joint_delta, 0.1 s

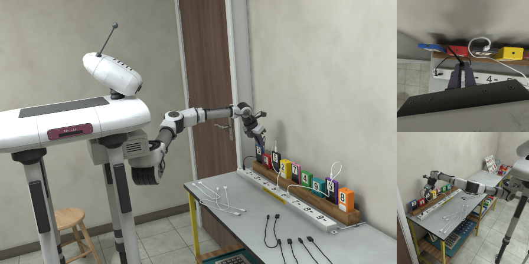R joints -58 108 101 66 -99 -63 -26, 910 301 202, 44 14 -89, 29 -96 0, 9. Torso joints 613. Base. Camera -58 -1470 822, 32 91 -26, 93 -36 -10

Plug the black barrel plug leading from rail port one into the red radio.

R445433450501529638654491 B500500500
